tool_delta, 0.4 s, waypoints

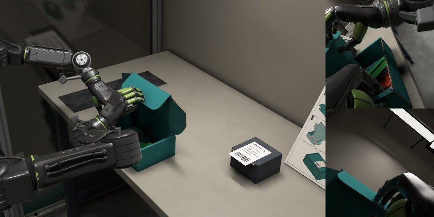R -82 776 1375, 77 23 60, 18 -97 14, 26, tips 15 28 124, 21 69 125, 4 70 125, -13 66 122, -27 67 109. L -190 891 1439, 13 98 -11, -70 17 69, 5, tips 15 -37 124, 21 -56 125, 4 -59 125, -12 -62 121, -27 -66 109. Base. Camera 960, 0 50 86, 100 -1 0

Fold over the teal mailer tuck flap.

R499486518505499500510t500493500i500506500m500503499r501508500l500508500 L500501504499501499495t504480493i499514494m500507497r500502499l500501500 B500500500
